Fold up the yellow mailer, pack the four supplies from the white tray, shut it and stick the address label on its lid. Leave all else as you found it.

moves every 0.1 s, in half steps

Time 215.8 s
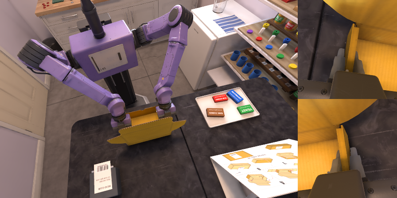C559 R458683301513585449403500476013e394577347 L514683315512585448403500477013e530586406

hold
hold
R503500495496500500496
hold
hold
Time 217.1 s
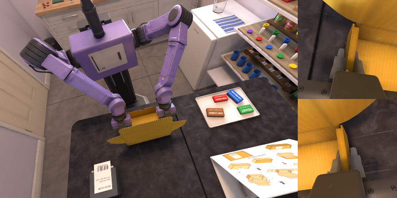C559 R458683301512584448403500476014e396577348 L514683315513585448403500476013e530586405

R503532495498498499500
hold
R503532495
hold
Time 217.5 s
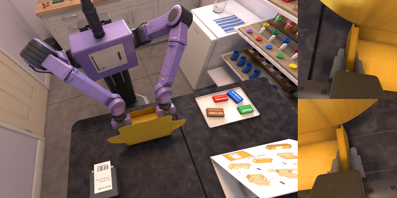C559 R458683301513584448403500476013e396577348 L514683315513585448403500476013e530586405

hold
R503512495497498501514 L502504492496500500515
R503492495500498500500 L502490492498498499500
R503472495508500502500 L505472491508498502500
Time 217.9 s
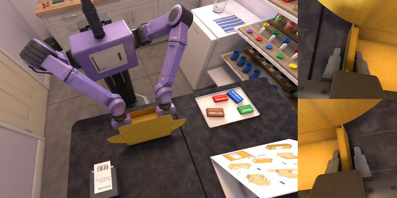C559 R458683301513585449403500476027e395577348 L514683315512585449403500476028e529585406

R502452492518500506500 L506452490519498504500
R500432496532500509500e433512456 L502432492533500508500
R499420497542500511500e433522449 L498418496542500511500
R499408497547500511500e446526457 L497408498547500514500
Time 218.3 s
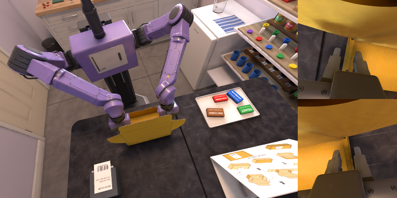C559 R458671300508593465403500476027e386578343 L515671314510594466403501475028e530585407

R501410498547498511500e469524470 L497408498545502515500
R502434501533498508500e487516483 L496434500531502511500
R501466503519498504500 L495464501
hold
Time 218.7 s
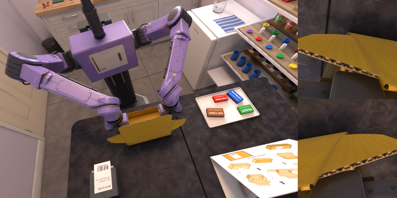C559 R458660300505598483403500475027e381581339 L515661314504598483403500476028e528586404

L499498502502500501500
hold
hold
hold
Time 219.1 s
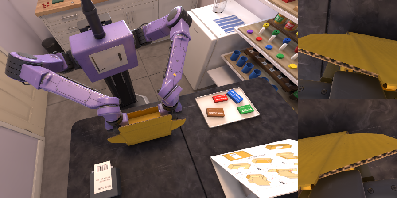C559 R458660300505598483403500475027e381581339 L515661314504598483403500476028e527586403

L500500500
R498500503 L499500502
L500498504
R498500503
hold
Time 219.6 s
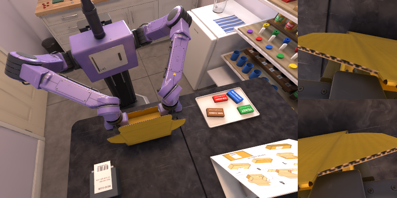C559 R458660300505598483403500475027e381581339 L515660314504598483403500476028e528585404

hold
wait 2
R500494500e502494501 L500494500e503496499
R500480500e502480501 L500482500e503482499
R500462500e502464501 L500464500e501464498
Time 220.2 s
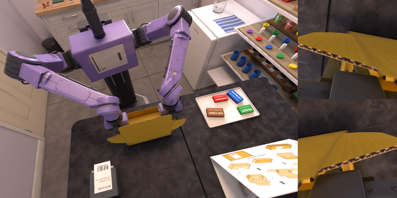C559 R458659300505598483403500475027e381579339 L515659314504598483403500476028e528585404

R499446502e500452500 L500446500e500452500
R499438502e499446502 L499436502e499444502
R499436502e501444503 L497436501e499444502
R500442500e502446501 L500444500e500446500
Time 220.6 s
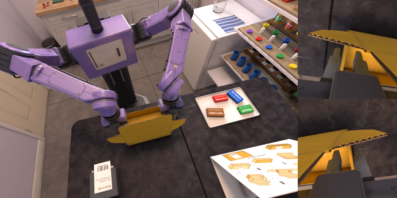C559 R458651300505598483403500475027e381571340 L515651314504598483403500476028e528576404

R500446500e502448501 L500448500e500448500
R500452500e503450499 L500452500e500450500
R500454500e503452499 L500452500e500450500
R500452500e501452498 L500452500e500450500
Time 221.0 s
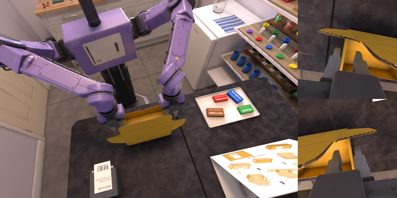C559 R458641300504598483403500475027e381562340 L515641314504598483403500476028e528567404

R500454500e501452498 L500454500e501450498
R500462500e502454497 L500464500e502454497
Re502470497 L500480500
hold
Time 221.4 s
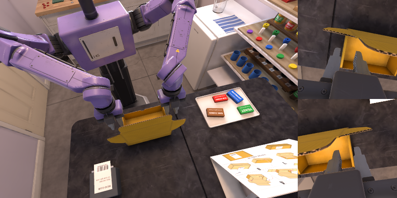C559 R458634300505598483403500475027e381554339 L515634314504598483403500476028e528559404

hold
hold
hold
hold
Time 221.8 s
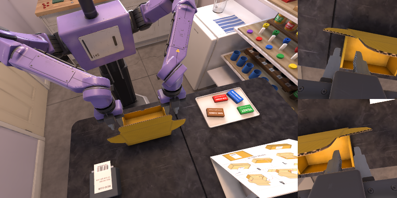C559 R458634300504598483403500475027e381554339 L515634314504598483403500476028e528559404

R461482503 L542498520
R421466505 L585500541
R390452505e391472520 L619500558e558516567
R381450509e382480524 L623500563e559522569
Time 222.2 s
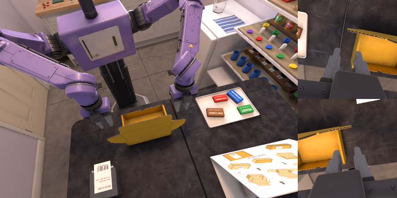C559 R445628301505598483403501476027e371550341 L529634320504598483403500476028e533560410

R381450509e383488526 L626500562e554526566
R380452506e386494533 L627502560e546526564
R381452505e387502538 L628504559e540528558
R386454505e394508538 L621504555e534528552
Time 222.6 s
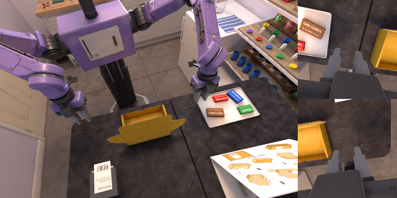C559 R425620302505598483403501475027e350549347 L551634330504598483403499476028e542565421

R420468506e428508528 L583502540e522520534
R458484505e466504515 L542500523
Re495500504
hold
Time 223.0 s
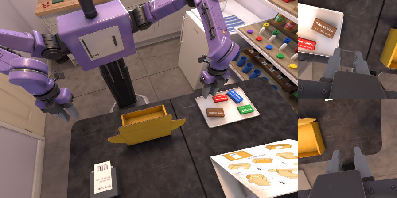C559 R417617303505598483403501475027e341550351 L559634334504598483403500476028e545567426

hold
hold
hold
R497496501 L497498501
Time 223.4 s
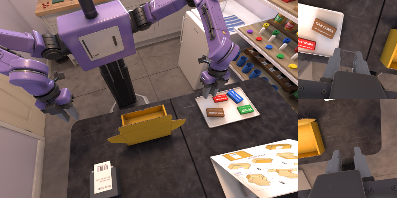C559 R417617303505598483403500475027e341550351 L559634334504598483403500476028e545567426

hold
L498498499
hold
hold
hold
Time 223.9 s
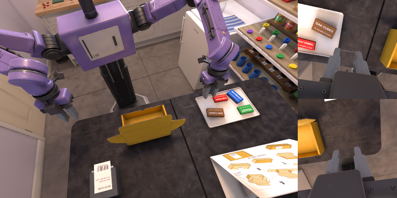C559 R417617303505598483403500475027e341550351 L559634334504598483403500476028e545567426

B501500500
B508500504
R500500500 B520500510
B535501517
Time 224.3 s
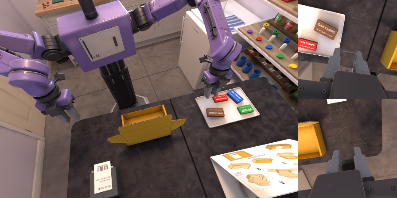C559 R421616300505598483404501474027e343550347 L562633333505598483403500474028e547567424

B548501523
B557501527
L507506493 B561502529
L503502499 B562502531
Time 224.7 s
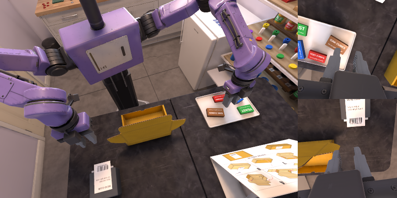C559 R440617280506599484406500467027e360550322 L578634323505599484405500468028e557567413

B559502528
B551501523
B540501519
L495496503 B526500512
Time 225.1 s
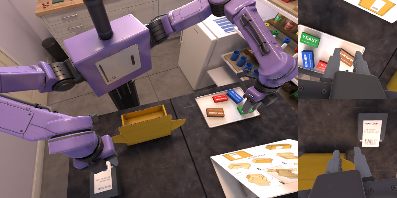C559 R462617261507599485408500460027e377550298 L597635315506599484408500460028e567567404

L493494505 B512500505
hold
hold
hold
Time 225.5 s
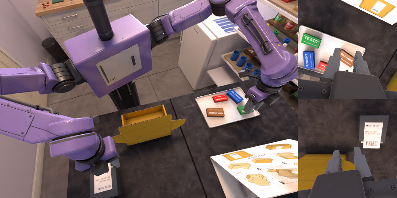C559 R462616261507598484409500460027e380550295 L597634315507598484408500460028e569567402

hold
hold
hold
hold
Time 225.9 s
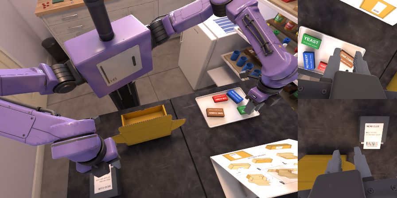C559 R463617260507599484409500460027e380550295 L598634314507599484408500460028e569567402

hold
hold
hold
hold
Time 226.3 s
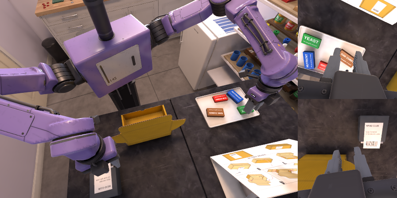C559 R463617260507598484409500460027e380550295 L597634314507598484408500460028e569567402

hold
L484524516502476501500
L470548532503452503500
L458570543503432503500
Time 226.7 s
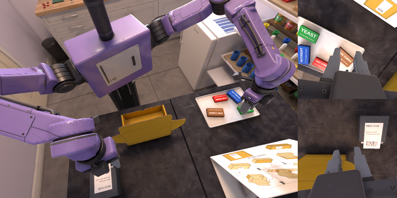C559 R463617260507598484409500460027e380550295 L595639318509599486416500445028e568566403

L457574548503428503540e490482515
L457576548502428501500e491482508
L457574548502428501500e489480501
L456574547501426498500e485476490
